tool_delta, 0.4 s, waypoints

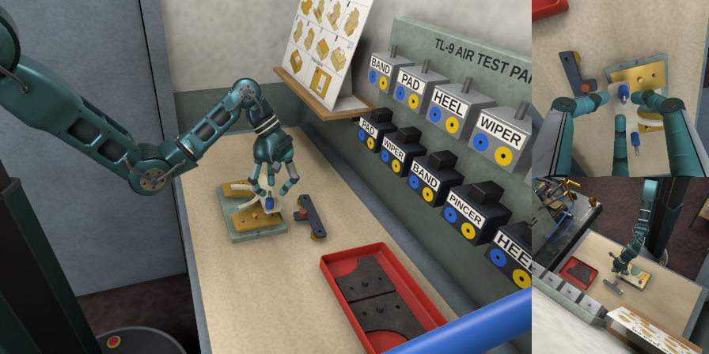R 22 520 700, 0 100 0, -89 0 45, 37, tips 0 -28 152, 23 13 152, -22 13 152. Base. Camera 655, 1 57 82, 100 -1 0

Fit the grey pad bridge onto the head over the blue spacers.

R476463509500500471527t500488501i512507501m488507501 B500500500
